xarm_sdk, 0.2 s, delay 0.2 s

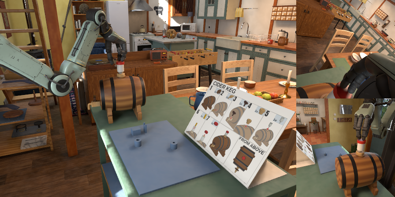R 674 237 337, 7 4 -100, 85 52 8, 51, tips 19 21 149, 31 91 150, 8 91 150, -13 48 80. Camera 316 -917 569, 40 84 -36, 90 -43 -1
arm.set_servo_cartesian([674.1, 237.4, 337.0, 175.5, -0.3, 121.1])
arm.set_gripper_position(376)
arm.move_thumb(19.4, 21.0, 148.7)
arm.move_index(30.6, 90.5, 150.1)
arm.move_middle(8.2, 91.5, 149.6)
arm.move_ring(-13.3, 48.3, 79.5)

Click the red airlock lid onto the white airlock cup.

arm.set_servo_cartesian([674.1, 237.9, 351.3, 176.0, -0.4, 121.2])
arm.set_gripper_position(379)
arm.move_thumb(19.2, 20.3, 148.7)
arm.move_index(30.0, 91.0, 149.7)
arm.move_middle(8.3, 91.0, 149.8)
arm.move_ring(-13.3, 48.3, 79.6)
